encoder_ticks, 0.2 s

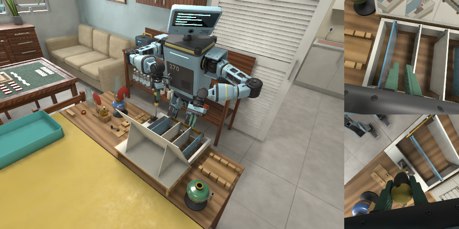R joints 100 3 -84 87 -92 96 -71, 418 60 262, 1 0 -100, 43 90 1, 32. L joints 86 78 -90 133 -135 70 62, 419 362 188, 53 11 -84, 1 -99 -13, 13. Torso joints 501. Base. Camera 1250 805 942, -65 -47 -59, -63 78 7
3190,2084,1091,3038,1003,3135,1241,32,3023,2937,1027,3557,513,2848,2753,13,501,0,0,2048

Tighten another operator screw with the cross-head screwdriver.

3191,2086,1089,3037,1009,3134,931,0,3023,2937,1027,3557,513,2848,2753,13,501,0,0,2048
